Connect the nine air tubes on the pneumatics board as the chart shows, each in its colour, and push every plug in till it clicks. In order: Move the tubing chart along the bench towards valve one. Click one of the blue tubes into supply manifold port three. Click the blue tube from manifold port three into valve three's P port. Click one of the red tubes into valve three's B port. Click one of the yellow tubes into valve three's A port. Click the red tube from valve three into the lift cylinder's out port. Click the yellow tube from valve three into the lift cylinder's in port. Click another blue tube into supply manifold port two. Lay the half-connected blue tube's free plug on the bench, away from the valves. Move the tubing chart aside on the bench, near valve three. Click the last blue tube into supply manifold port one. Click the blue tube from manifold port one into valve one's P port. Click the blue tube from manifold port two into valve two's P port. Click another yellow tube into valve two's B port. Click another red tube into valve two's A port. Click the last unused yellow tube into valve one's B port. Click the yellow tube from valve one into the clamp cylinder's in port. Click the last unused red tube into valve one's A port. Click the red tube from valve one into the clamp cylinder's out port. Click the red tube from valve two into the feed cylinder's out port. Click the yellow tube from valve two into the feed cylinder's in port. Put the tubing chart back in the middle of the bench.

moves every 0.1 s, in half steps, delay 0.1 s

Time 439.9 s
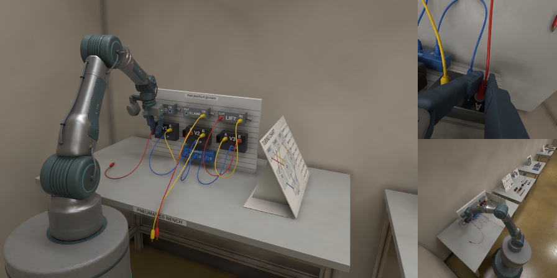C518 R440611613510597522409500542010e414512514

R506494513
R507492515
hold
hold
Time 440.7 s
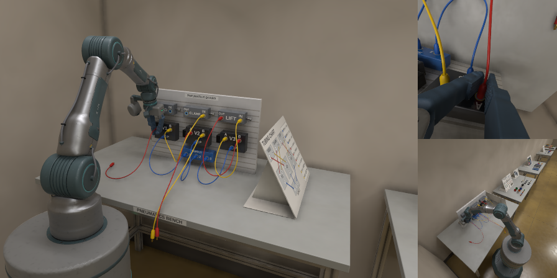C518 R440611614510597522409500542009e414512514

R500490500
R498490496
hold
R498490496502500499511
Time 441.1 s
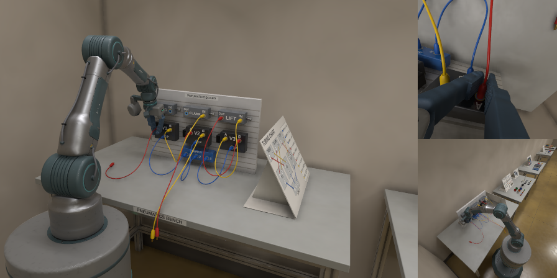C518 R440611614510597523409500541009e414511514

hold
hold
hold
R500496496
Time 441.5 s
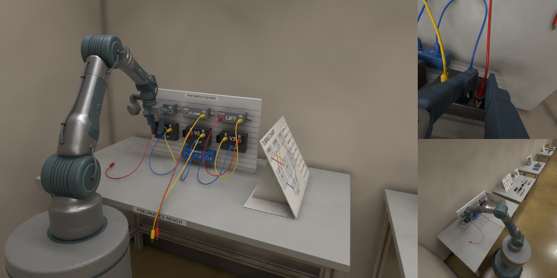C518 R440610614511597523409500542020e413511513

R497480493
R491458486
R483438477500500504500
R472434464498498510500
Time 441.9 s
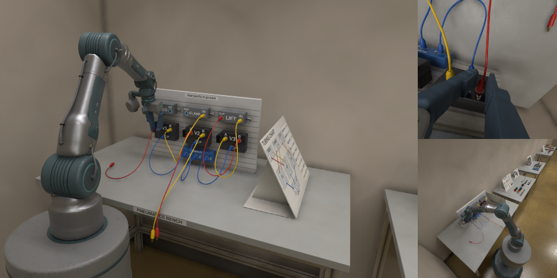C518 R437602611509597523409499542020e412508509

R450448448494496516500
R429470436493496523500
R417490430493496528500
R416502428492494530500
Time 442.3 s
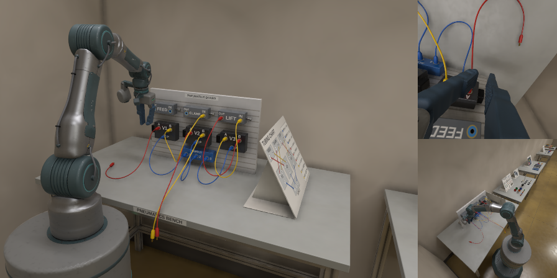C518 R423595599494598520409487539020e409502498

R415514431491494528500
R417524439493494527500
R428534451493494523500
R444538466495494518500
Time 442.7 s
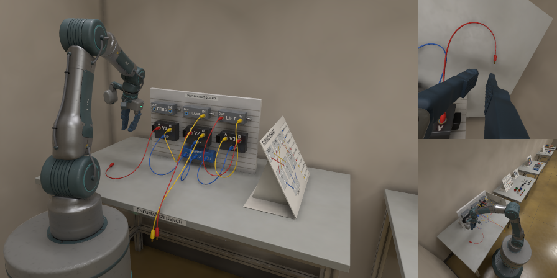C518 R406600586475596514411472536020e407500492

R464540481497496512500
R480536493
R493520499
hold
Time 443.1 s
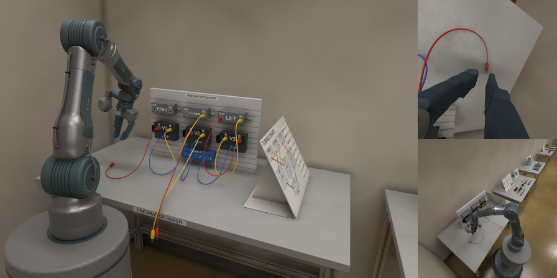C518 R401608584470595512412468535020e407501495

hold
hold
R499498498
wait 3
R501496497
R501488497e501492504
R501478497e501482504
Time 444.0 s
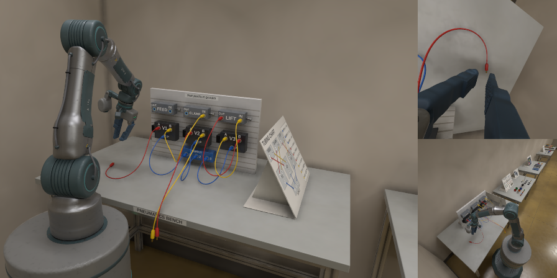C518 R401608584470595512412467535020e407500495

R499468498e501472504
R499462498e501464504
R501454497e501458502
R501446497e500458500
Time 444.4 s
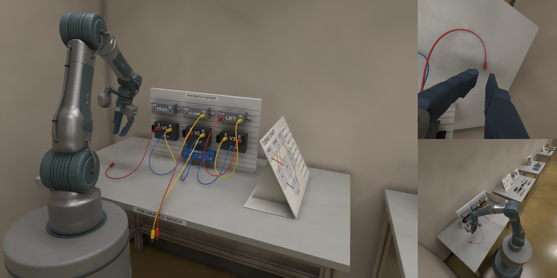C518 R401600584470595512412467535020e407493494

R501448497e499458498
R499454496e501460502
R499458498e502460504
R501456497e501460504
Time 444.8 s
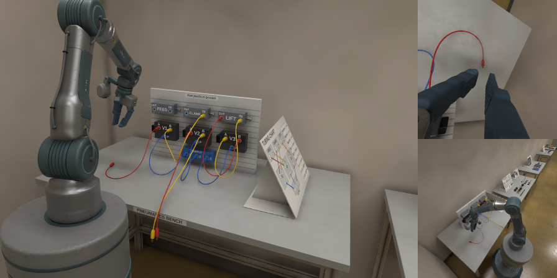C518 R401590584470595512412467535020e407483494

R501454497e501460502
R501458497e501460504
R499458498e502460504
R499454498e501460502
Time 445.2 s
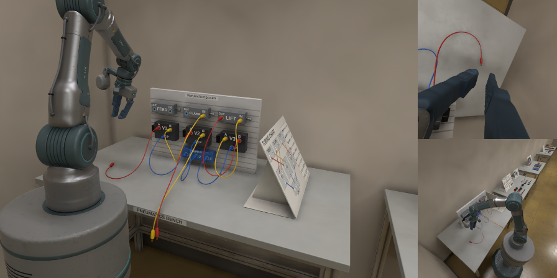C518 R401581584470595512412467535020e407474494

R500456496e501460502
R500456496e502460504
R501458497e502460506
R501458497e501460504
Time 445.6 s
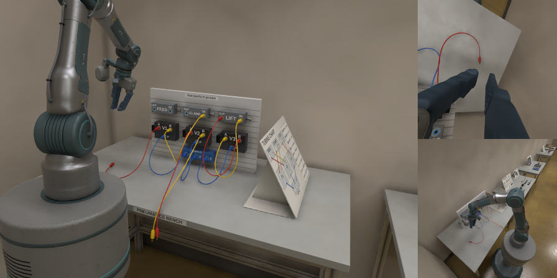C518 R401573584470595512412467535020e407467494

R501458497e501460504
R499454498e501460502
R499456498e501460504
R501456497e502460504
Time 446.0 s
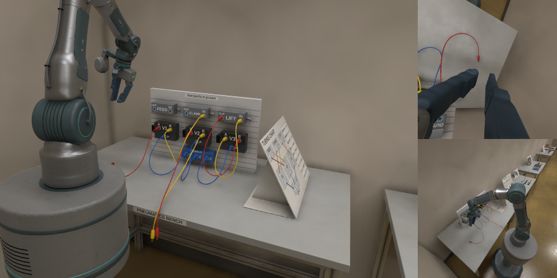C518 R401563584470595512412467535020e407456494

R501458497e502460504
R501456497e501460504
R500456496e502460504
R500460496e501460504
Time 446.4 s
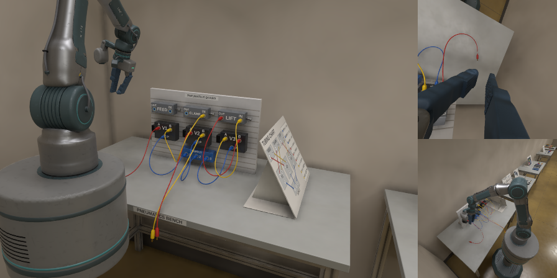C518 R401554584470595512412467535020e407447494

R501468497e501462508
R499478498e502474510
hold
R500496496
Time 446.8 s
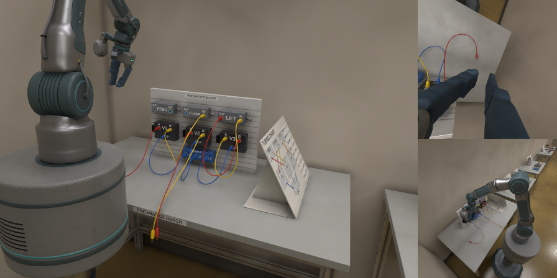C518 R401548584470595512412467535020e407441495

hold
hold
hold
B500499500
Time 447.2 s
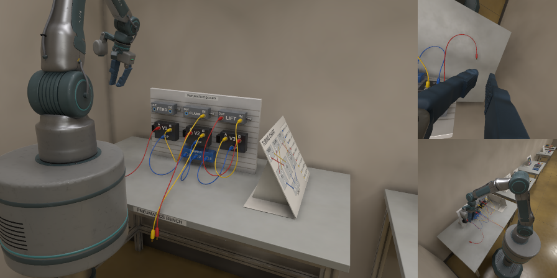C518 R401548584470595512412467535020e407441495

B501492500
B502480500
B502467500
B503456500
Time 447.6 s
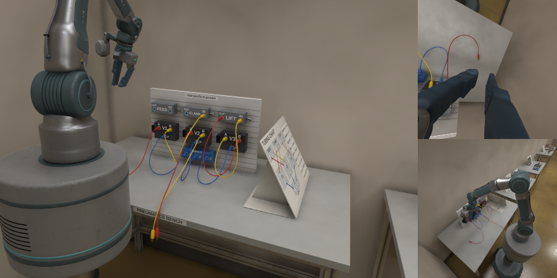C518 R405548582470595512412468535020e411441493

B504448500
B504442500
B504438500
B505436500
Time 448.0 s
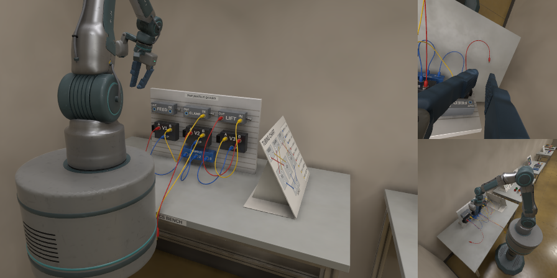C518 R431548571470595512412467535020e437441481

B505438499
B504442499
B503449500
B503458500
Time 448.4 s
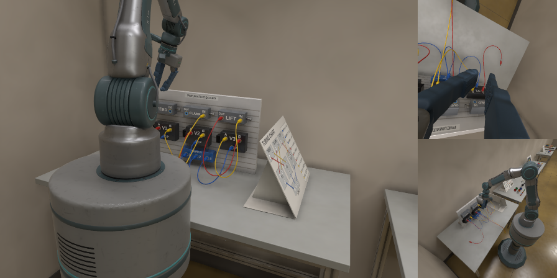C518 R454548560470594512412467535020e460441471

B502469500
B501482500
hold
hold
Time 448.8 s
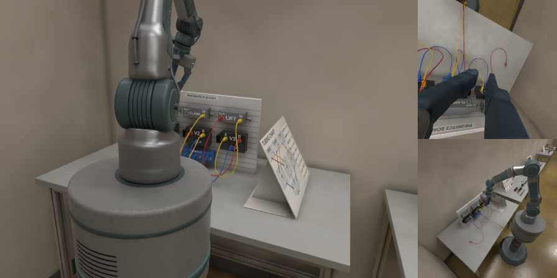C518 R463548556469594512412467535020e468441467

hold
hold
hold
hold
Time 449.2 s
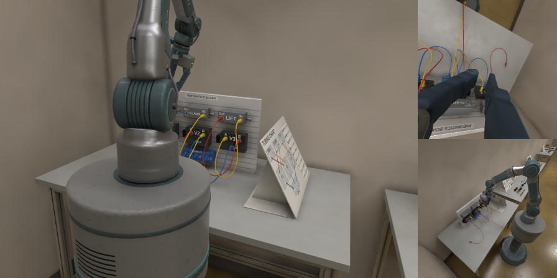C518 R462548557470595512412467535020e468441467

hold
R484516504
R468538513500498500500
R451556522500496500500
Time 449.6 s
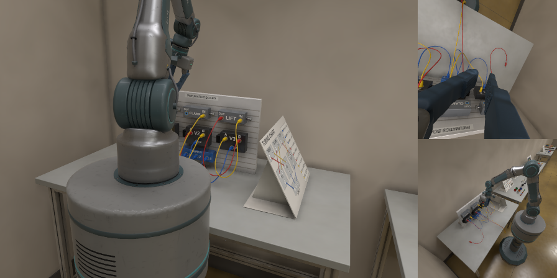C518 R459552558470595512412467535020e467442470

R440568528500494500500
R429578532502492499500
R421582536502492499500
R418582537503492501500
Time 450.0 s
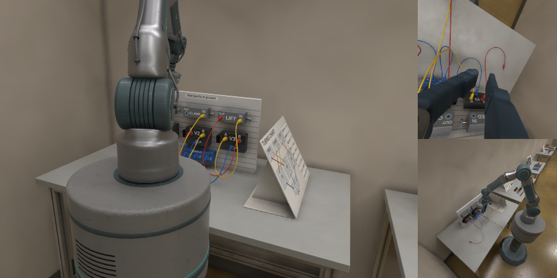C518 R444569566470595510410468530020e463450485

R418582538503490501500
R418582539503490501500
R417584537502490501500
R419584537502488501500
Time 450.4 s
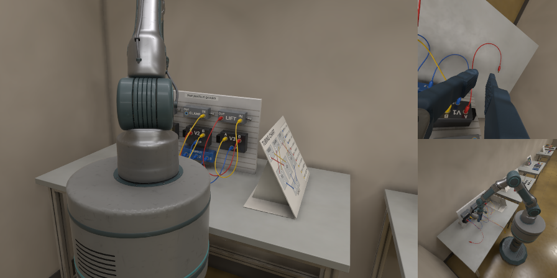C518 R428586574469595508408468524020e456459497

R419584537502488501500
R422586534502490502500
R423590534502490502500
R426592530502490502500
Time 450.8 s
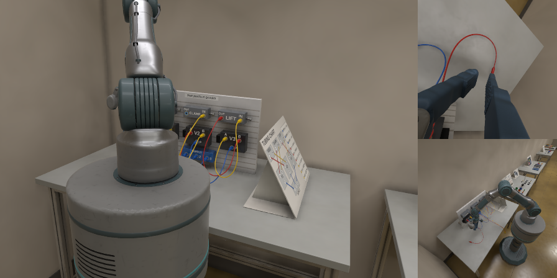C518 R408608583468595505406468515020e443480514

R431594525502492502500
R444588520502494502500
R455578514502494502500
R469562508
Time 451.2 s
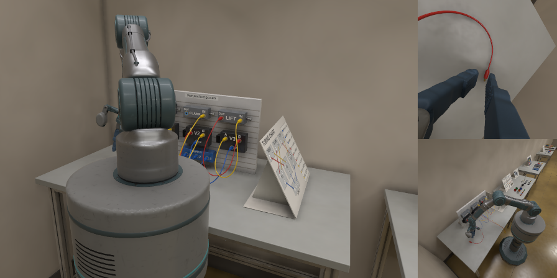C518 R396626588468595503406468510020e436495521

R480544502
R492520499
R500504498
hold
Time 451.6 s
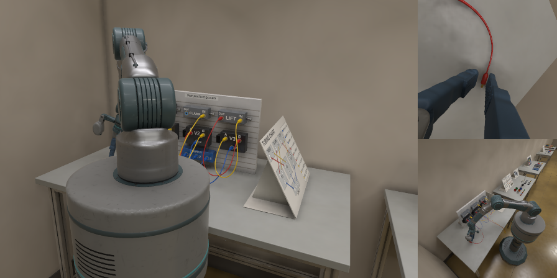C518 R392635589468595503406467509020e433505524

R502496498500500500500
hold
R500496498
hold
hold
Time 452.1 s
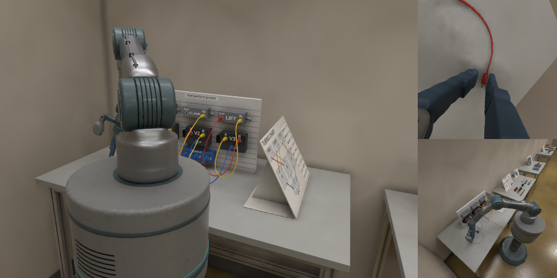C518 R392634589468595503406467509020e433505524

hold
hold
hold
R502496498
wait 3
R496506498
R490516501500502500500
R486528503
R484532504502504500500
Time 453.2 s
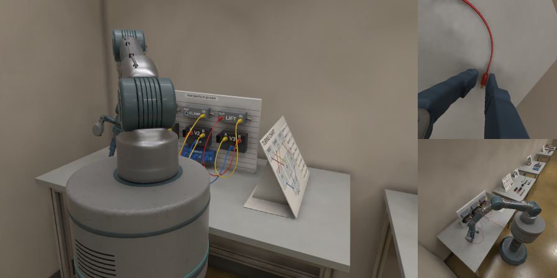C518 R391637589468595503406468510020e432509525

R484528504
R486520504
R492512501
R496508498
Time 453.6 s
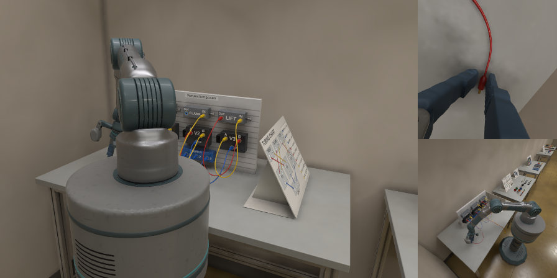C518 R388644591468595504406468511020e430514526

R500504498
R502504498
R502504498
R502504498
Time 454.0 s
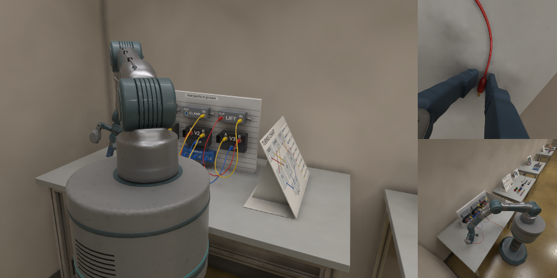C518 R387645591468595504406468511020e430515526

R502506498
hold
R500506498500500500489
hold
hold
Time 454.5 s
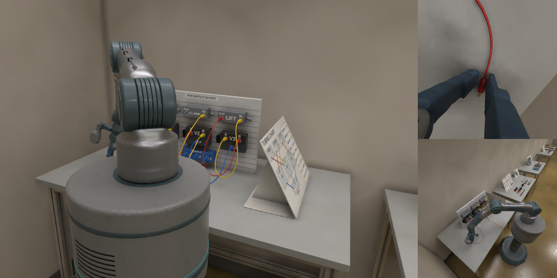C518 R387645591469595504406468511019e429516526

hold
R500502496500500502500
hold
R501502496500500500497
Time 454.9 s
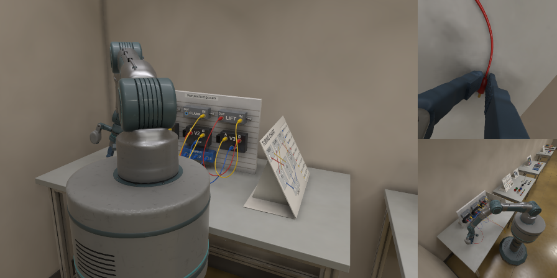C518 R387646591468595504406468511011e430516526

hold
hold
R501476496
R505450495
R521422493500504498500
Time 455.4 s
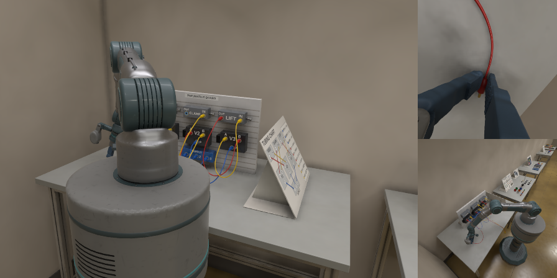C518 R388643591468595504406468511011e430512525

R541410489499506494500
R561404486499508490500
R576404482496510488500
R588406479496510487500
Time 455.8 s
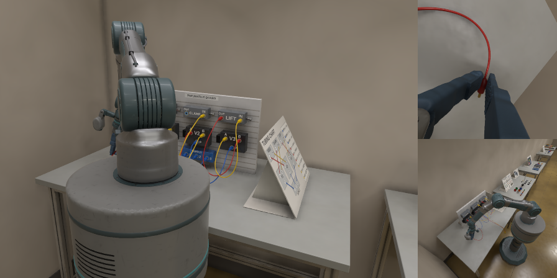C518 R398624589473596506405472516011e436492520

R594412478495510487500
R597418477495512487500
R602420479494512485500
R604422479494512485500
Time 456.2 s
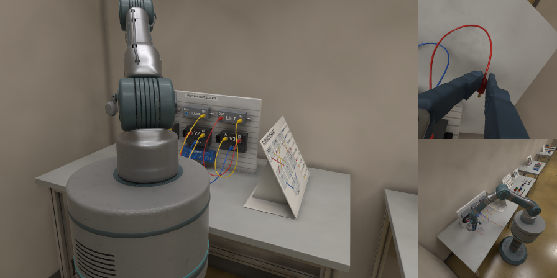C518 R418606584482598505405481525011e446476512

R607426480496512485500
R607430482496510487500
R611434484496510487500
R615438489493512487500
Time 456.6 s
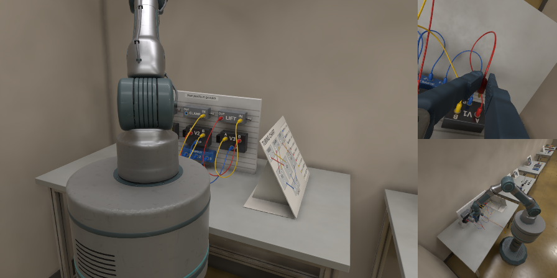C518 R441591581492600504406491533011e456465504

R614446496494512489500
R603464510496508491500
R587484522496506491500
R557502530
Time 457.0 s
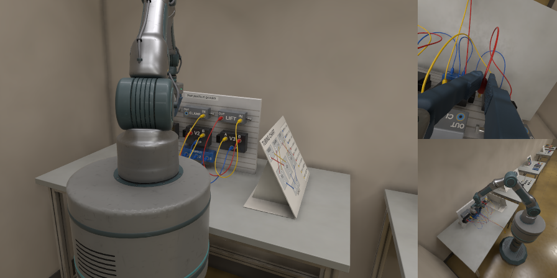C518 R462582581498600501408497540011e463463502

R531514530
R512510517
hold
R503496497
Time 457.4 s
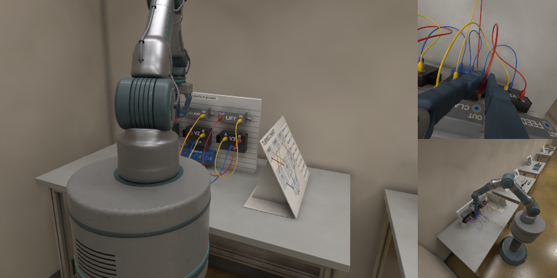C518 R470584587500600500409500541011e466468507

hold
hold
hold
hold
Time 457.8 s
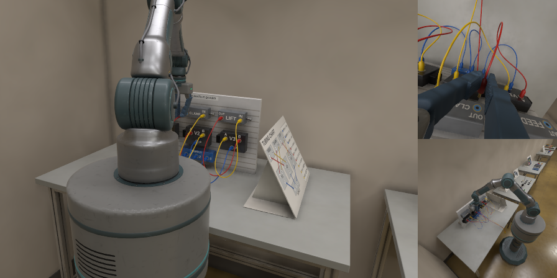C518 R470584587500600500409500541011e466468507

hold
hold
hold
R502498510502500499500
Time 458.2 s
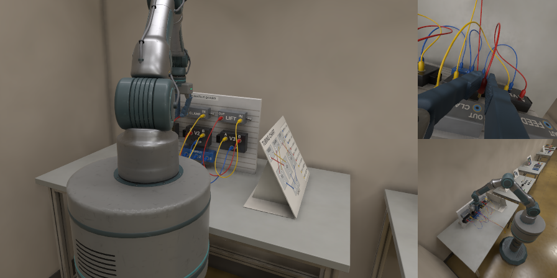C518 R470584587500600500409500541011e466468507

R504498523504498498500
R506498523
R509498516
R509496509
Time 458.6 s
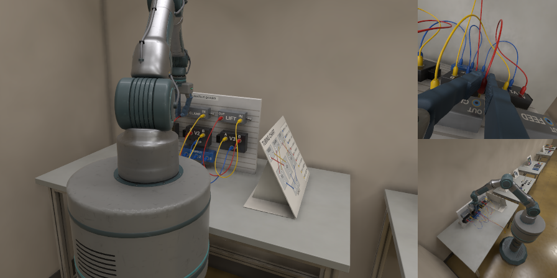C518 R471584592501600501408500540011e466471509

R506496508
R505496506
R504498505
R503496503
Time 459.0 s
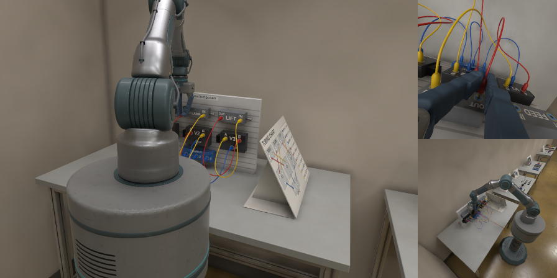C518 R472584594501600501408500540011e467472510

R503496503
hold
hold
hold
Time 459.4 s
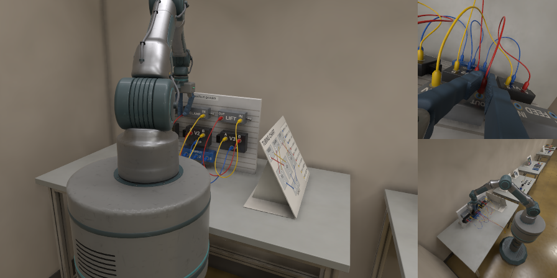C518 R473584595501600501409500540011e467473511

R501498502
R502498504
R504498505
R505500506
hold
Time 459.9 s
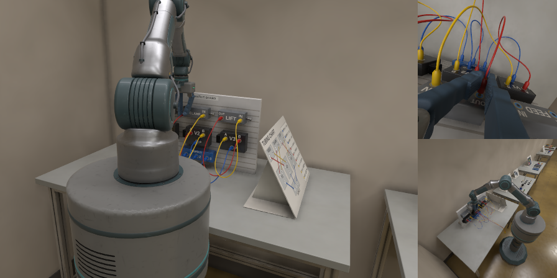C518 R473584596501600501409501540011e467474512

R502498504
hold
hold
hold
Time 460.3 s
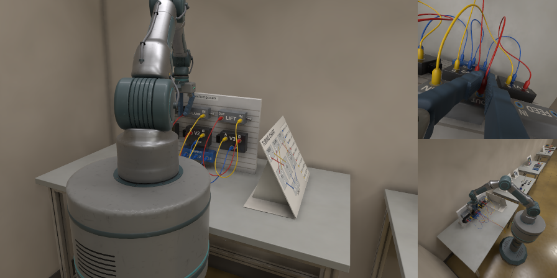C518 R473584596501600501409501541011e467474512

R501498497500500500500
hold
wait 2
R500496496
hold
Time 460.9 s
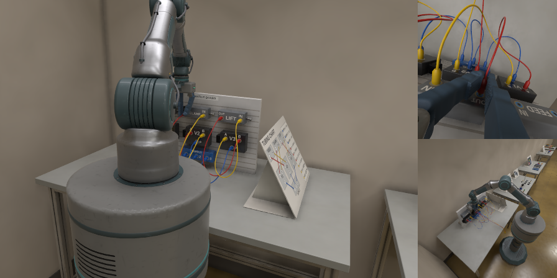C518 R473584596501600501409501541011e467474512

hold
hold
R501496497500500500507
hold
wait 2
